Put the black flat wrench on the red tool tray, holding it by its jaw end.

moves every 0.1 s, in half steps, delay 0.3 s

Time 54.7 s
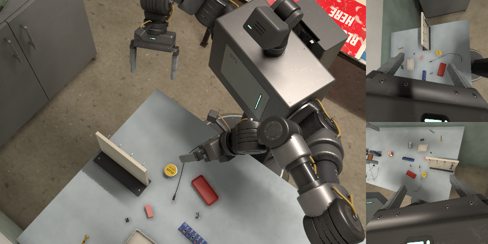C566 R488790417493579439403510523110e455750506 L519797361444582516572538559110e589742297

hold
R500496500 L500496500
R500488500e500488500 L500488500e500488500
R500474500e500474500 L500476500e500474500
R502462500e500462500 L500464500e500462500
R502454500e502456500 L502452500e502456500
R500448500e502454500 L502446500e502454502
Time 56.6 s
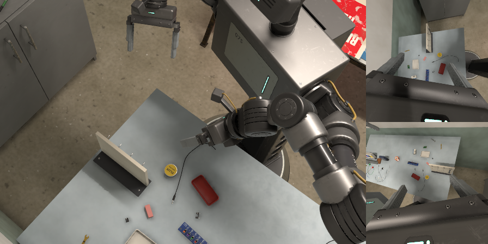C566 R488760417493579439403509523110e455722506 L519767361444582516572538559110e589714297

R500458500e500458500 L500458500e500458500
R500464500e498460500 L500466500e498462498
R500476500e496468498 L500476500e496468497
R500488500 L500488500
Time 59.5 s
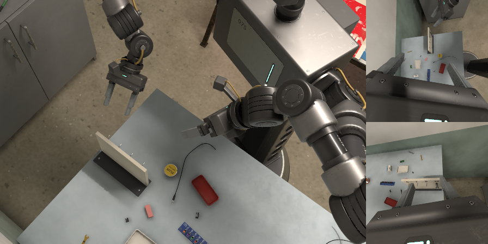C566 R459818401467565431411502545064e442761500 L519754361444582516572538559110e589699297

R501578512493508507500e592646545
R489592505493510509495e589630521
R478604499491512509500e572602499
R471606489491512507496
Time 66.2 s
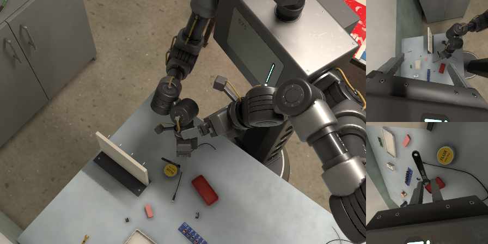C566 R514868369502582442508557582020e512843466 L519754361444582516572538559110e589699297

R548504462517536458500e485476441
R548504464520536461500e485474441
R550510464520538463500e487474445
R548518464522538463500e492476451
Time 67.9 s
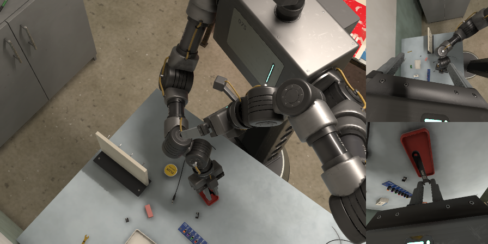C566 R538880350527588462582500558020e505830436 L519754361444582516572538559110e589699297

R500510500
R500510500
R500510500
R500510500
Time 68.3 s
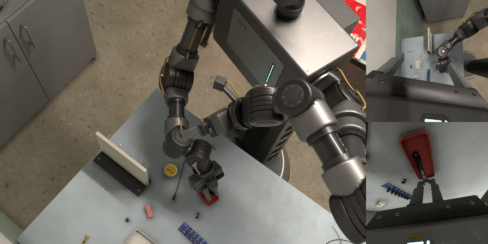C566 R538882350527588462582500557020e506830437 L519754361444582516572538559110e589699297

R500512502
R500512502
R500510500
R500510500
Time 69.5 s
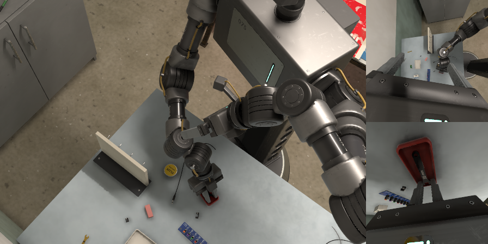C566 R538889350527588462582500557020e506832439 L519754361444582516572538559110e589699297

R500500500
hold
hold
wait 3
R500500500500500500510
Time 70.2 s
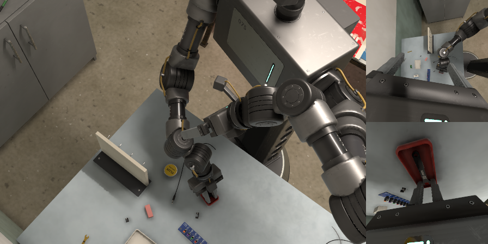C566 R538890350527588462582500557020e506832439 L519754361444582516572538559110e589699297

R500500500502500500503
hold
hold
hold
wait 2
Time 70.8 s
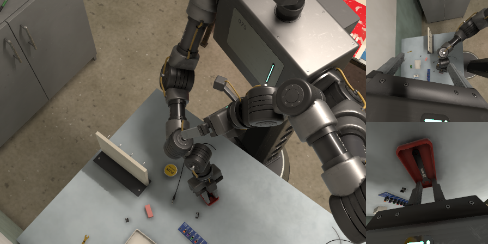C566 R538890350527589462582500557023e506831438 L519754361444582516572538559110e589699297

R500490502
R500480502
R500466500
R500452500
R501434506
R501420512500500500540e473478479
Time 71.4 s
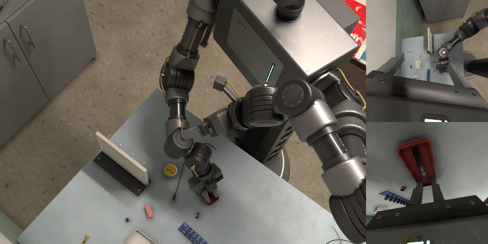C566 R538888350527589462582500557023e506831438 L519754361444582516572538559110e589699297

R502412516500500500540e446458472
R500414520500500500540e428444470
R500432520502500498537e432444474
R502456516e447454480
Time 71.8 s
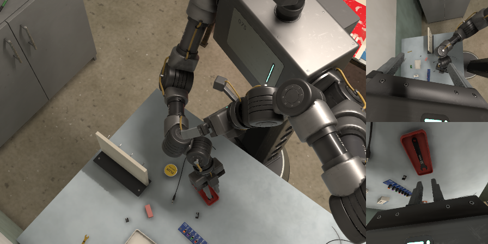C566 R538875351527588462582500557023e504829435 L519754361444582516572538559110e589699297

R501480508e470472487
hold
hold
hold
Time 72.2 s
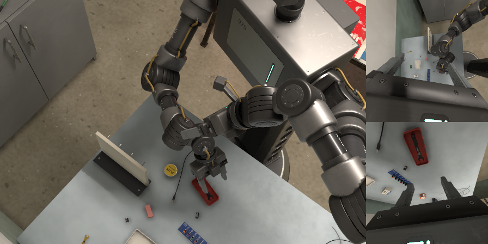C566 R539861355527588461582500557069e491819430 L519754361444582516572538559110e589699297

R500498500
hold
hold
hold
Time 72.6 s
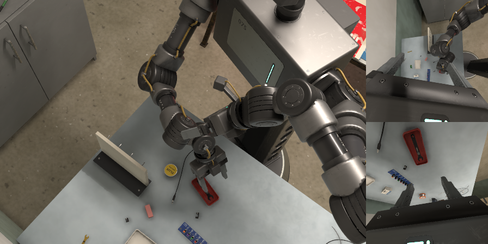C566 R539860355527588462582499557069e490817430 L519754361444582516572538559110e589699297

hold
hold
hold
hold
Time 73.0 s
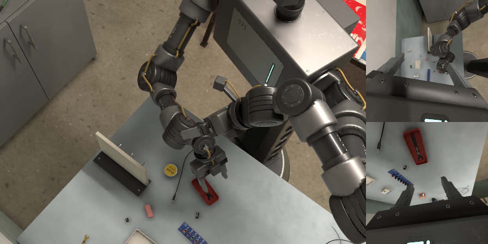C566 R539860355527588462582499557069e490817429 L519754361444582516572538559110e589699297

hold
hold
hold
hold
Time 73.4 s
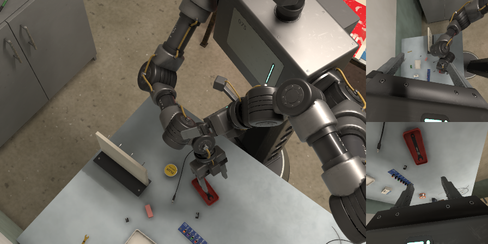C566 R539860355527588462582499557069e490817429 L519754361444582516572538559110e589699297

done
